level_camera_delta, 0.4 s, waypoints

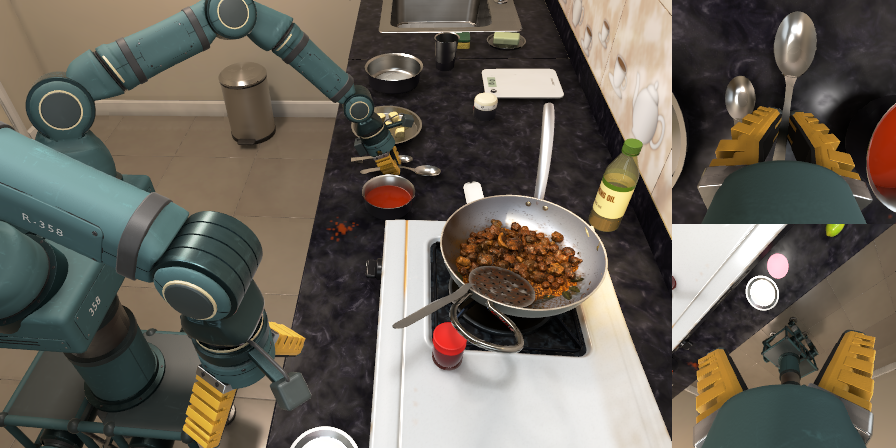R -122 507 289, 0 100 0, -60 0 -80, 87. L 91 817 1065, 42 90 -7, -15 0 -99, 5. Camera 836, -4 68 73, 100 6 0

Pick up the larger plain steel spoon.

R500500500 L500469500500500500495
